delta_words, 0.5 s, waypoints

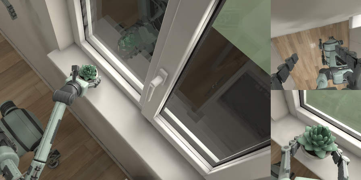R -104 1087 544, 28 64 71, 93 0 -37, 80. L -474 995 804, 0 100 0, 69 0 -73, 116. Camera 1140, 9 91 40, 100 -9 0

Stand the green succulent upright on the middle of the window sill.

R right 140 up 5 near 150 tipaway 0 close 9 L near 1 tipaway 0
